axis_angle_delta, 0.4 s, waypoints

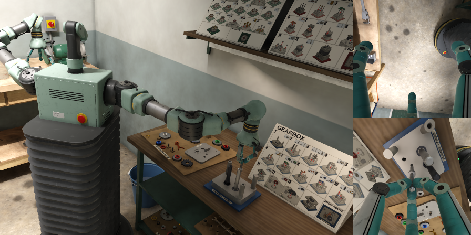R -8 -760 164, -1 1 -100, 15 99 1, 4, tips 0 -10 146, 9 5 146, -9 5 146. L 460 449 321, 0 0 -100, 0 -100 0, 142, tips 0 82 147, 71 -41 147, -71 -41 147. Base. Camera -1061 -569 842, 89 10 -44, 15 -98 9

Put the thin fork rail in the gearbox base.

right position: 0.1 0.1 -0.6; rotation: -0.89 0.20 -0.41 0.1; gripper: 0.0; thumb: 0.0 1.2 -0.7; index: -1.4 -1.0 -1.0; middle: 1.5 -0.8 -1.0
left position: 0.0 0.1 -0.1; rotation: -0.71 -0.70 -0.04 0.1
base: 0.0 0.0 0.0
